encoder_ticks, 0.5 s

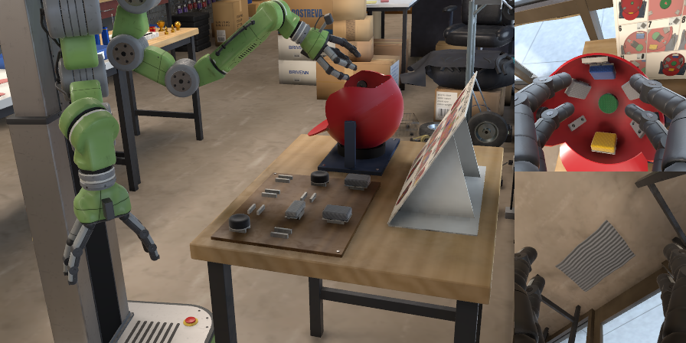R joints 63 -19 71 61 120 148 18, 260 -550 95, 0 0 -100, 78 63 0, 126, tips 18 -74 147, 18 74 147, -18 74 147, -18 -74 147. L joints 7 -19 67 80 27 -86 95, 642 263 269, 82 8 -57, -8 -96 -26, 59, tips 19 38 147, 18 -38 147, -18 -37 147, -18 37 147. Torso joints 678. Base. Camera 730 -1446 629, -20 91 -36, 98 19 -6
2766,1830,2857,2739,3411,3734,2250,126,18,-74,147,18,74,147,-18,74,147,-18,-74,147,2132,1837,2811,2954,2350,1064,3133,59,19,38,147,18,-38,147,-18,-37,147,-18,37,147,678,0,0,2048

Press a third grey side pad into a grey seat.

2766,1830,2857,2739,3412,3734,2250,126,18,-74,147,18,74,147,-18,74,147,-18,-74,147,2065,1847,2841,2974,2427,967,2835,60,19,38,147,18,-39,147,-18,-37,146,-18,37,146,678,0,0,2048
